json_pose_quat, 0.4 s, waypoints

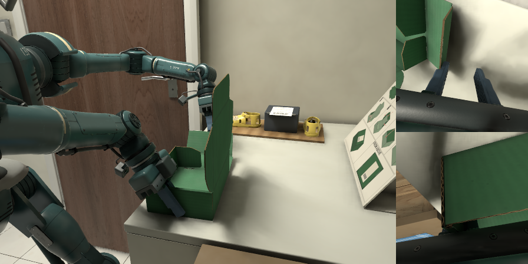R 498 -12 19, 53 2 -85, 4 100 5, 6. L 513 322 60, 22 -44 -87, 3 89 -45, 44. Base. Camera 671 -523 382, -23 92 -33, 97 23 -3
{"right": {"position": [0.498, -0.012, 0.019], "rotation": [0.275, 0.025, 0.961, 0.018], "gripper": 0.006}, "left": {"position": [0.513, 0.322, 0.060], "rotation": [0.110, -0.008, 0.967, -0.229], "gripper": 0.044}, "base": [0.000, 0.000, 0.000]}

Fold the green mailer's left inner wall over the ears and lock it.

{"right": {"position": [0.498, -0.010, 0.015], "rotation": [0.276, 0.019, 0.961, 0.000], "gripper": 0.005}, "left": {"position": [0.510, 0.259, 0.081], "rotation": [0.166, -0.053, 0.910, -0.376], "gripper": 0.065}}
